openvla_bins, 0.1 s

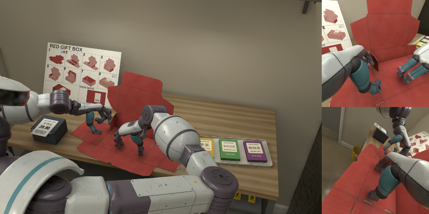R -139 186 1502, -1 79 62, -89 -28 35, 85, tips 21 5 153, 31 111 154, 6 110 154. L -263 97 1578, 46 83 31, -49 53 -69, 38, tips 23 -18 143, 22 -97 145, 9 -55 93. Base. Camera 1057, 2 -81 -59

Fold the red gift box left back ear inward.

128 128 128 128 128 128 178 128 128 128 128 128 128 128 128 128 139 131 129 129 122 132 81 128 128 128 128 128 128 128 128 128 128 128 128
